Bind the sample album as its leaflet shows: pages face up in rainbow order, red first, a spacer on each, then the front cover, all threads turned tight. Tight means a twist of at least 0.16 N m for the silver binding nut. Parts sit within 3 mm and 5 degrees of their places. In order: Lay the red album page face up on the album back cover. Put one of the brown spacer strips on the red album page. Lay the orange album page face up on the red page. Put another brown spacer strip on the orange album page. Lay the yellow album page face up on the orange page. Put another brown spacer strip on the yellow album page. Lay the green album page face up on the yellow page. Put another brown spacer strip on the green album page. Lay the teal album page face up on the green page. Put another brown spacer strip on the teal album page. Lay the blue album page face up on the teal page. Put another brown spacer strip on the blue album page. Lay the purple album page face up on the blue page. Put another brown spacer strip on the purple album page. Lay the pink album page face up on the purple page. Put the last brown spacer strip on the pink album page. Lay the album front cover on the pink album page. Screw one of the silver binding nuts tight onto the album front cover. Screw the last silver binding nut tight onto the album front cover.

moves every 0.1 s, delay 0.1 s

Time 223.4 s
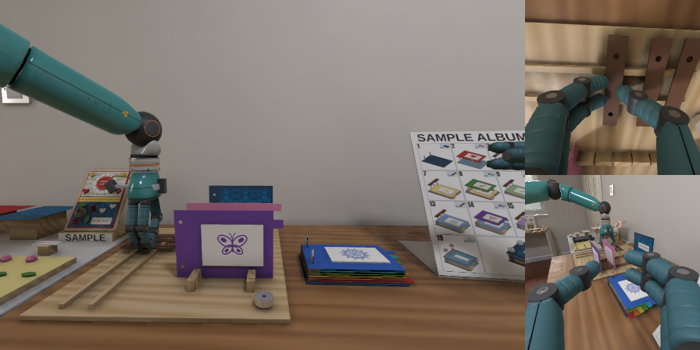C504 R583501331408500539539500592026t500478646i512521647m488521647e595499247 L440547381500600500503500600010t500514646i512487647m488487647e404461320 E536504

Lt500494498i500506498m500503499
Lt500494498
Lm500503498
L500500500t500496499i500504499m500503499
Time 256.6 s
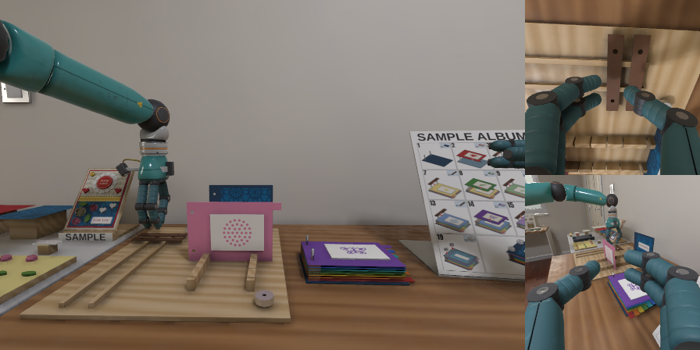C504 R583500331408500539539500592026t500478646i512521647m488521647e595499247 L440538392500600500503500600024t500521645i512480646m488480647e410464324 E536504

L500506493
L500512491500499500500e496498497
L500517491e497499498
L500516495
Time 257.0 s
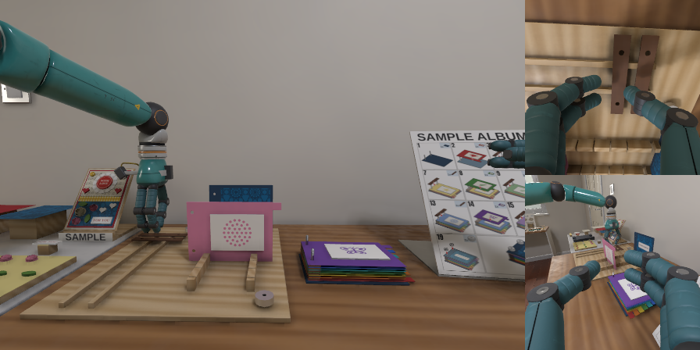C504 R583500331408500539539500592026t500478646i512521647m488521647e595499247 L440542389500600500502500600024t500521645i512480646m488480647e409463323 E536504

L500511498
L500505499
L500503497
L500503495
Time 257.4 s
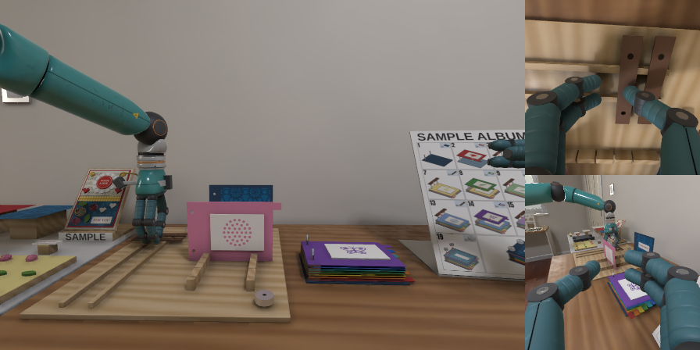C504 R583500331408500539539500592026t500478646i512521647m488521647e595499247 L440545388500600501502499600024t500521645i512480646m488480647e409464323 E536504

L499502495
L499497496
L500491498
L500486500
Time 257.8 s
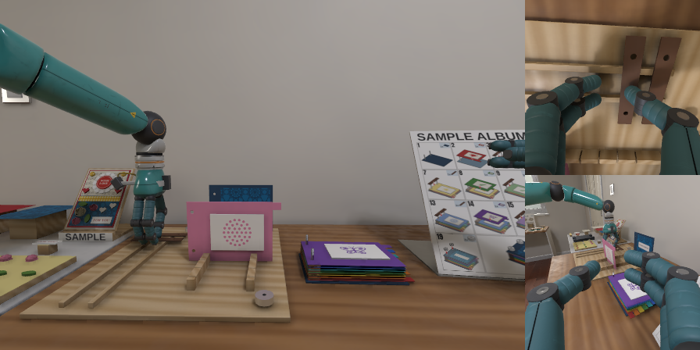C504 R583500331408500539539500592026t500478646i512521647m488521647e595499247 L440545386500600500502500600025t500522646i512480646m488480647e407463322 E536504

R500500500 L500486500
L500492500
hold
L500500500
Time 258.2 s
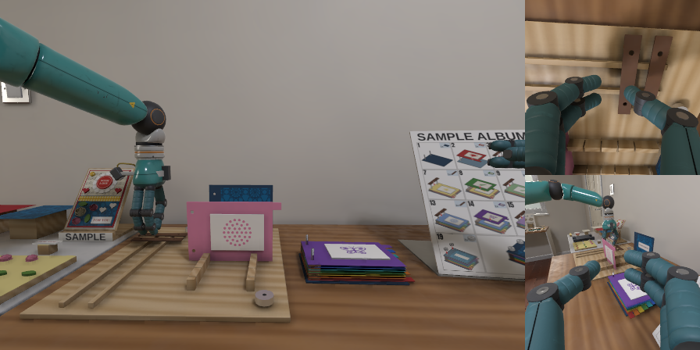C504 R583500331408500539539500592026t500478646i512521647m488521647e595499247 L440540386500600500502500600025t500522646i512480646m488480647e407461322 E536504

hold
L500500500
L500502503
L500505506
L500510509
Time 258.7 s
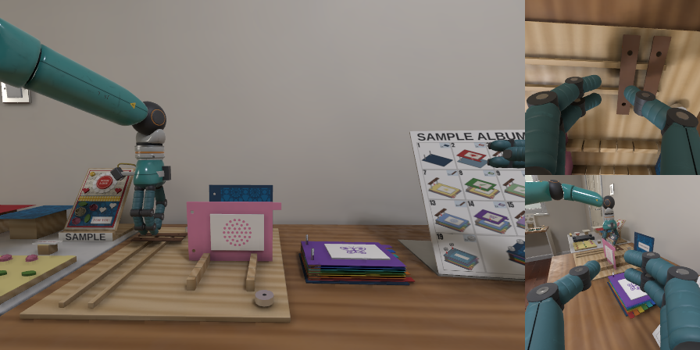C504 R583500331408500539539500592026t500478646i512521647m488521647e595499247 L440541387500600500503500600025t500522646i512480646m488480647e407462322 E536504

L500514510
L500513506
L500509502
L500505500
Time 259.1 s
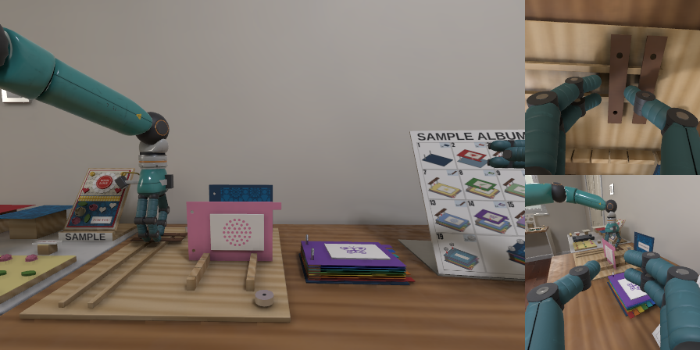C504 R583500331408500539539500592026t500478646i512521647m488521647e595499247 L440546390500600500503500600025t500522646i512480646m488480647e410465324 E536504

L500502500
hold
Lm500499500
hold
Lt500496500i500504500m500503500
Lt500495500i500505500
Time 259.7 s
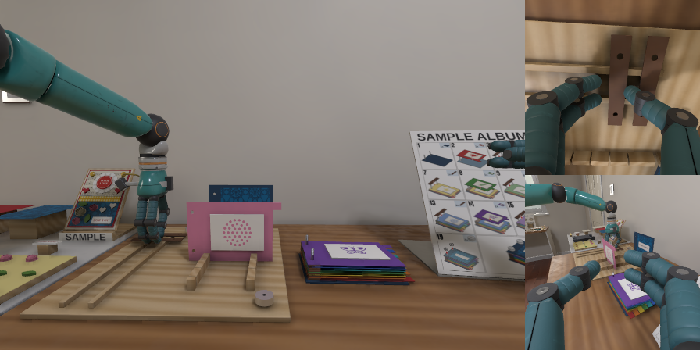C504 R583500331408500539539500592026t500478646i512521647m488521647e595499247 L440546390500600500503500600025t500522646i512480646m488480646e410465325 E536504

Lt500495500m500504500
Lt500495500i500505500m500504500
Lt500495500i500505500m500504500
Lt500495500i500505500m500504501
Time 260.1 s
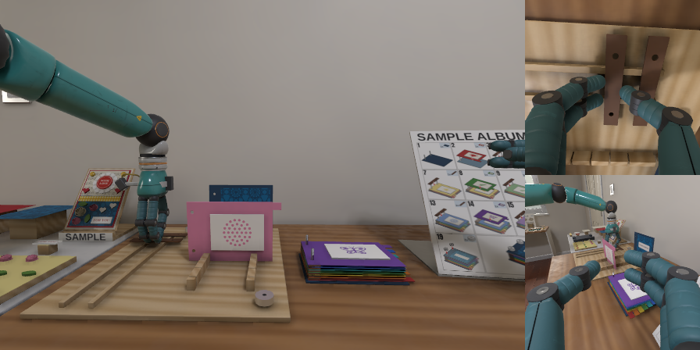C504 R583500331408500539539500592026t500478646i512521647m488521647e595499247 L440546390500600500503500600015t500516646i512485647m488483646e410465325 E536504

Lt500500499i500499500m500504501
Lt500501499m500504500
Lm500506500
hold
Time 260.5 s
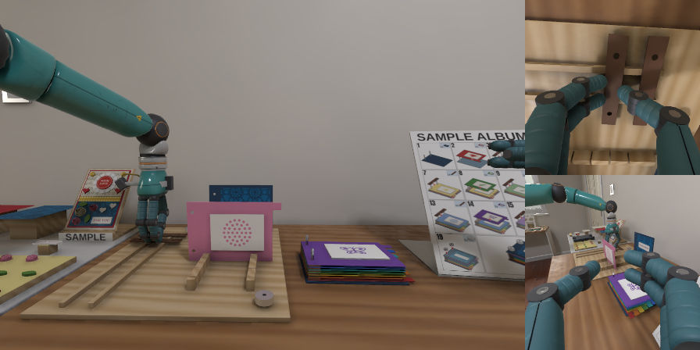C504 R583500331408500539539500592026t500478646i512521647m488521647e595499247 L440546390500600500503500600012t500514645i512485647m488485647e410465325 E536504

Li500501500m500501500
Lt500495498i500505498m500504498
hold
L500501501
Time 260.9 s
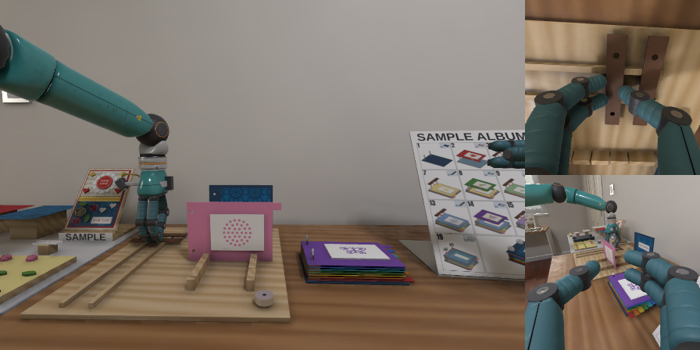C504 R583500331408500539539500592026t500478646i512521647m488521647e595499247 L440546390500600500503500600010t500515645i512486646m488488646e410465325 E536504

L500500500
L500499500t500498500i500502500
Lt500497499m500502499
L500498500t500496499i500503500m500503499
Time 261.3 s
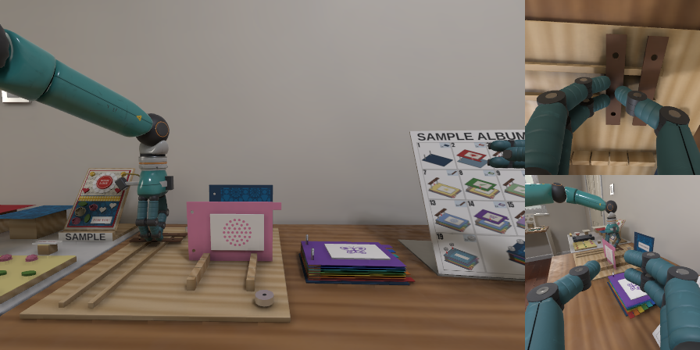C504 R583500331408500539539500592026t500478646i512521647m488521647e595499247 L440546390500600500503500600004t500511644i512490645m488490645e410465325 E536504

L500497500t500495498i500503499m500504499
L501492500500501500500i500504498
L504488498500503500500t500494497m500505498
L514485495500509500500t500493497i500505498m500506498
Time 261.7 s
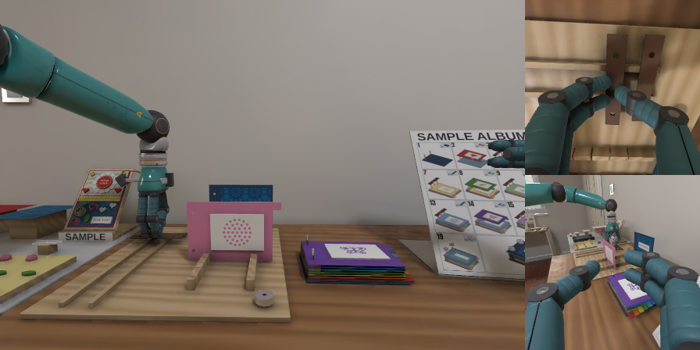C504 R583500331408500539539500592026t500478646i512521647m488521647e595499247 L441543390500600500504500600004t500511644i512490645m488490646e410465324 E536504

L525484492500514500500t500492496m500506497
L531484490500517500500t500491496i500506497m500507497
L533485489500519500500t500490496i500507497m500508497
L533487489499519500500t500490495m500508496
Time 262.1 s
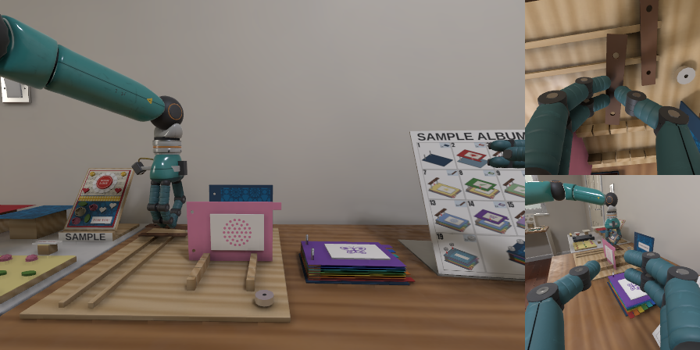C504 R583500331408500539539500592026t500478646i512521647m488521647e595499247 L453536386500600500529500596003t500511644i512490645m488490646e411462325 E536504

L532488490499519500500t500489495i500508497m500509496
L531490490500519500500t500488494i500509496m500510496e512497505
L530492490500519500500t500487494e511496505
L528494490500518500500t500486493i500510495m500511495
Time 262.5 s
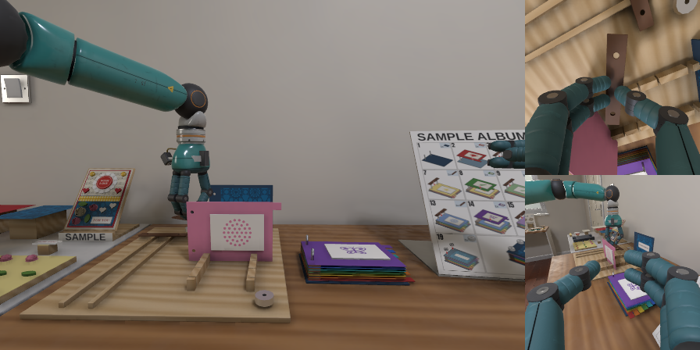C504 R583500331408500539539500592026t500478646i512521647m488521647e595498247 L467531381500600500555500583003t500511644i512490645m488490646e416461327 E536504

L528496490500518500500
L528497491500518500500t500485492i500511495m500512494
L528498491500519500500
L528500491500519500500t500484492i500512495m500513494
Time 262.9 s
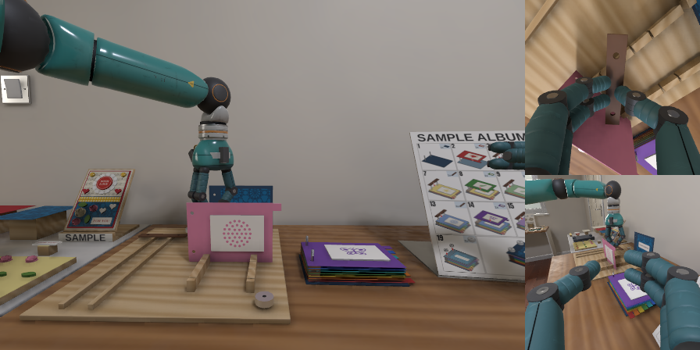C504 R583501331408500539539500592026t500478646i512521647m488521647e595499247 L478530378500600500574500568003t500511644i512490645m488490646e420462329 E536504

L528501491500518500500
L530501489500519500500
L531501489500519500500
L533502489500519500500
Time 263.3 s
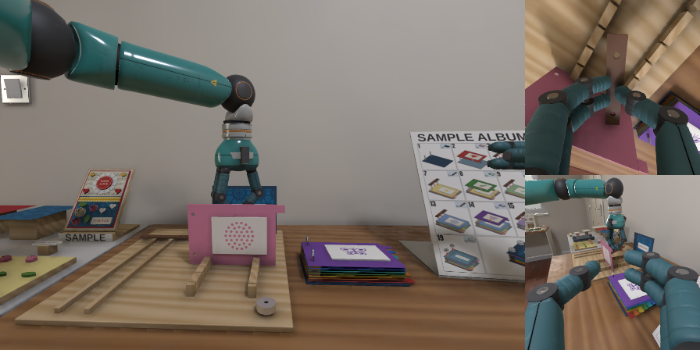C504 R583501331408500539539500592026t500478646i512521647m488521647e595499247 L492530373499600500591500541003t500511644i512490645m488491646e429464332 E536504

L534503488499519499500
L534503487499518499500e523503505
L535503487500518500500e525501504
L536503488500518500500
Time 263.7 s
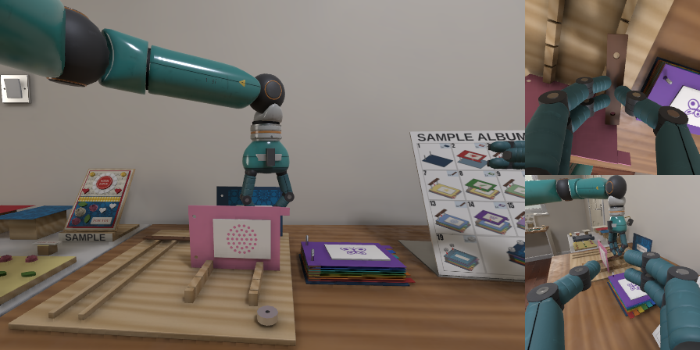C504 R583501331408500539539500592026t500478646i512521647m488521647e595499247 L507531368500600500599500513003t500511644i512490645m488490646e440465334 E536504

L534504488500516500500
L523507492500511500500
L511508497500506499500
L503506499
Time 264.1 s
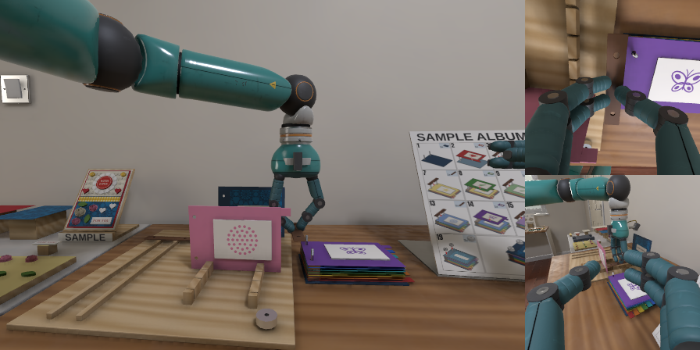C504 R583500331408500539539500592026t500478646i512521647m488521647e595499247 L517533365500600500600500496003t500511644i512491645m488490646e447467335 E536504

hold
hold
L506502499501499501500
L512504498
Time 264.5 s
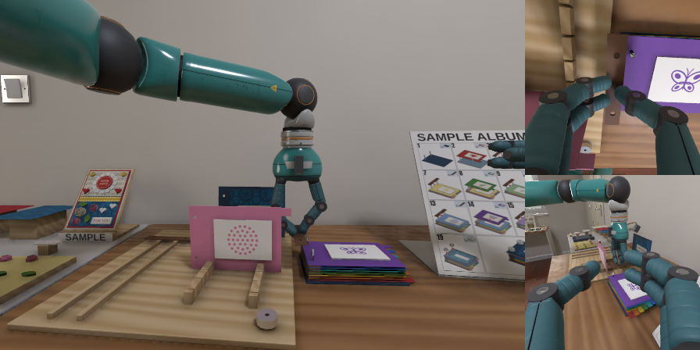C504 R583500331408500539539500592026t500478646i512521647m488521647e595499247 L518535365500600501600500495003t500511644i512491645m488490646e449468335 E536504

L513506498501500501500
L510507499501500501500
L505507499
L501507500
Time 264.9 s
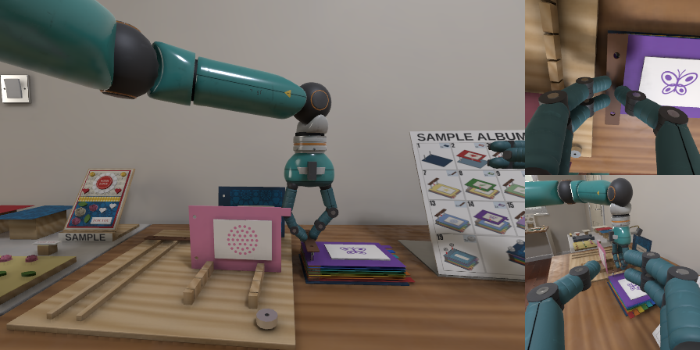C504 R583500331408500539539500592026t500478646i512521647m488521647e595499247 L522537364499600502600501495003t500511644i512490645m488490646e453469335 E536504

L500507500
L500506500
L500506500
L500506500
